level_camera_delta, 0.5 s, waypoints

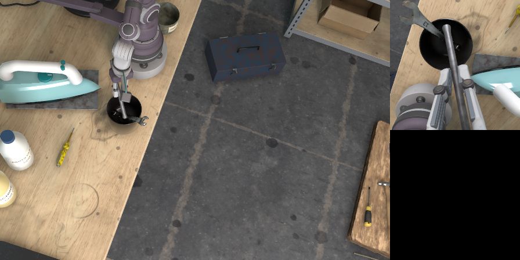R -25 1108 561, -3 100 -5, -91 -5 -42, 9. Camera 1282, 15 91 38, 99 -16 0

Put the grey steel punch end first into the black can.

R508499508518488504491
